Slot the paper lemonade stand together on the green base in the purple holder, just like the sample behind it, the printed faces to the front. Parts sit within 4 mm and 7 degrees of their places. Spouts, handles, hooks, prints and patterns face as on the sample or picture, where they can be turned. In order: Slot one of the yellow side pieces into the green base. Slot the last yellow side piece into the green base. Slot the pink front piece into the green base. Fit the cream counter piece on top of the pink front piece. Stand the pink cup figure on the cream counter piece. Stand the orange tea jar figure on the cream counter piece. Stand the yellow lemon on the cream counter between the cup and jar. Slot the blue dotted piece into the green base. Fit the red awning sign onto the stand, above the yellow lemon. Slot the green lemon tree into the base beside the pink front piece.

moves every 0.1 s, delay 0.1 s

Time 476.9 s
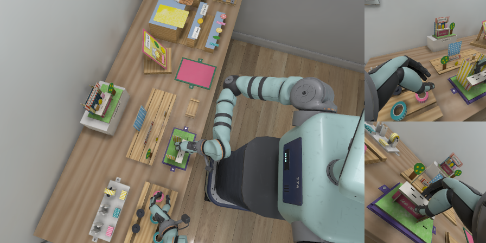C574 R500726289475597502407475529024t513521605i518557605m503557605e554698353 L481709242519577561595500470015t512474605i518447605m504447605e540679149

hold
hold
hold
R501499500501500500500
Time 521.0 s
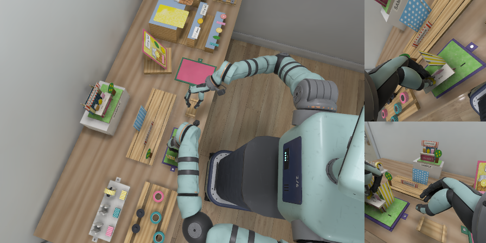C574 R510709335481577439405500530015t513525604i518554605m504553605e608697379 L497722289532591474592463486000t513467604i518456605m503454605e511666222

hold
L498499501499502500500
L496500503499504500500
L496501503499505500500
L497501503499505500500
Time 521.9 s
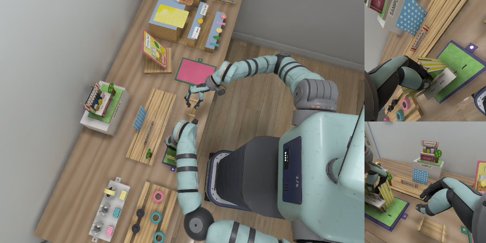C574 R510709335481577439405500530015t513525604i518554605m504553605e608697379 L494723291531590470590463479000t513467604i518456605m503454605e512667225

L502498499502500507500
L505497498505500512500
L506496497505500515500
L507497497505500515500
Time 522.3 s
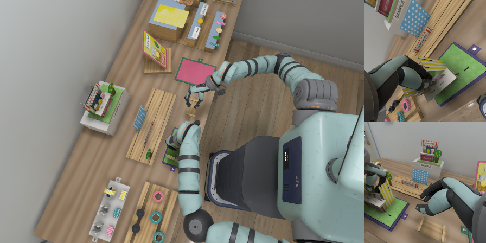C574 R510709335481577439405500530015t513525604i518554605m504553605e608697379 L494723291521594473594473478000t513467604i518456605m503454605e511667223

L506498497506499515500
L506498497507499514500
L506498497508500513500
L505499496508500511500
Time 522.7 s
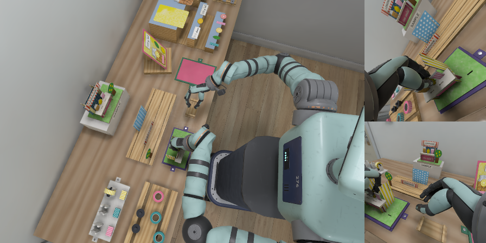C574 R510709335481577439405500530015t513525604i518554605m504553605e608697379 L496722291499598482597497478000t513467604i518456605m503454605e511667219

L504499496508499507500
L503499496507499504500
L502500496507500500500
L500500497507501497500
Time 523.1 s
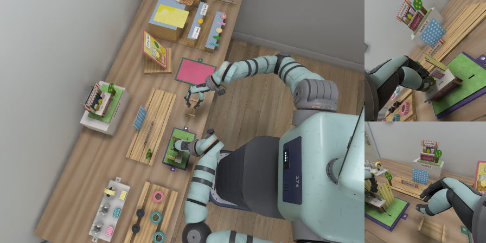C574 R510709335481577439405500530015t513525604i518554605m504553605e608697379 L497722290488599493597510479000t513467604i518456605m503454605e511670215

L499500496507500497500
L500500496507500497500
hold
L501499498501500499500
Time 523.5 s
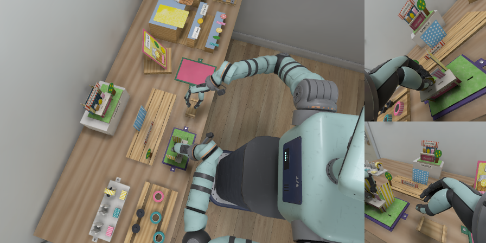C574 R510709335481577439405500530015t513525604i518554605m504553605e608697379 L497723289492600505598509480000t513467604i518456605m503454605e510671209

hold
hold
hold
hold
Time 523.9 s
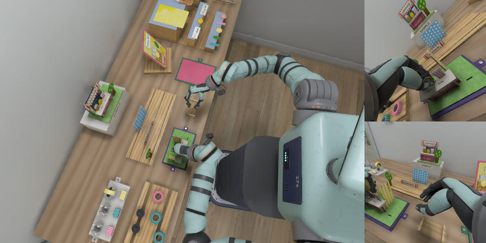C574 R510709335481577439405500530015t513525604i518554605m504553605e608697379 L497723289493600505598508480000t513467604i518456605m503454605e511672208

hold
hold
L500499499501500500500
hold
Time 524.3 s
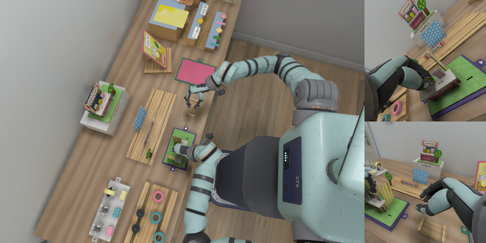C574 R510709335481577439405500530015t513525604i518554605m504553605e608697379 L497723289493600505598508480000t513467604i518456605m503454605e511672208

L501499499
hold
L501499499
L501500499501500500500t501496499i499503499
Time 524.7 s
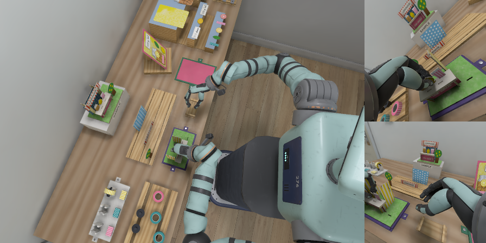C574 R510709335481577439405500530015t513525604i518554605m504553605e608697379 L497723289493600506598508480000t513467604i518456605m503454605e511672208

Lt501499500i500501500
Lt500501500i500499500m500499500
Lt500501500i500499500m500498500
Lt500502500i500498500m500497500
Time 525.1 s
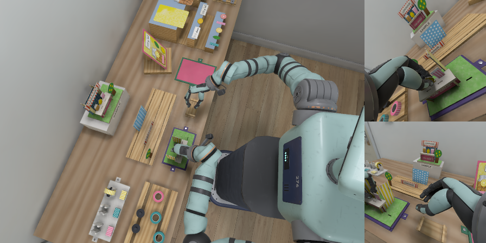C574 R510709335481577439405500530015t513525604i518554605m504553605e608697379 L497724289493599507598508480001t513468605i518455606m503453605e511672208

Lt500503500i500497500m500497500
Lt500506500i500493500m500494500
Li500493500m500496501
hold
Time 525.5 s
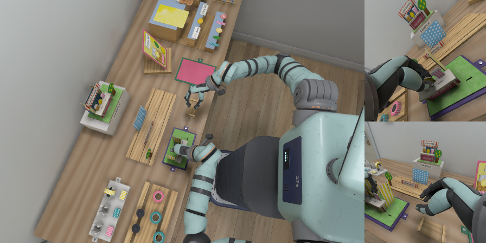C574 R510709335481577439405500530015t513525604i518554605m504553605e608697379 L497724289493600507598508480007t513471605i518452606m503449605e511672208

hold
hold
hold
hold
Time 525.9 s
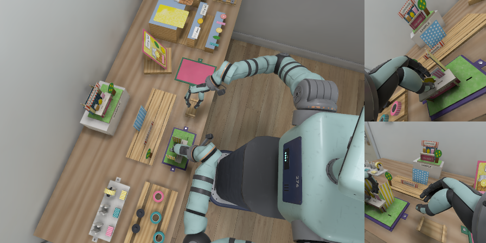C574 R510709335481577439405500530015t513525604i518554605m504553605e608697379 L497724289493599507598508480014t513474605i518447606m503447606e511672208

hold
hold
R494499498 L501492498
R486499498e483504497 L501485497
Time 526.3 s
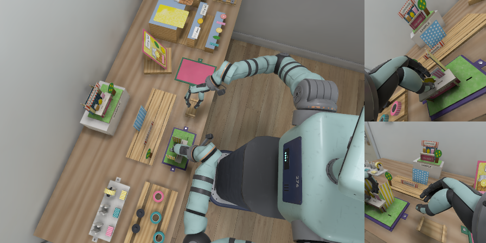C574 R510709335481577439405500530015t513525604i518554605m504553605e608697379 L497723289493600507598508480015t513474605i518447606m503447606e511672208

R473499497501500498500e469504496 L500477496502501499500
R461500497501500497500 L498469493504501498500
R452500497502500497500 L494466483508501497500
R449499497502500497500 L491469472512502495500
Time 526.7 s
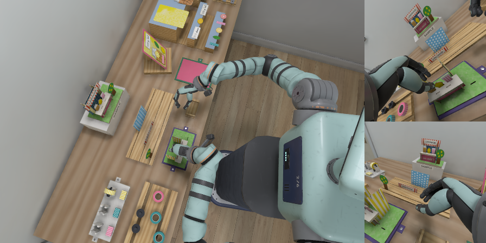C574 R496710335483578439405503530015t513525604i518554605m504553605e595698378 L496712287495599512598508479015t513474605i518447606m503447606e509667204

R448498495502500497500 L489478462514503494500
R447499495502501497500e446493481 L487488457515503494500
R447500496503501496500e448491477 L486496457516504494500
R449502497503500497500 L486502457516504494500
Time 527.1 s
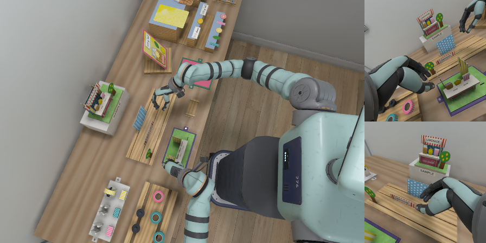C574 R472711333488580441405508530015t513525604i518554605m504553605e572695372 L491705271504594533597504476015t513474605i518447606m503447606e512665180

R452504496502500498500 L486505456516503493500
R458506496501501498500 L487506457515503493500
R470506497501501499500 L488507459514503495500e527488464
R483505498 L489507462512502496500e521486474
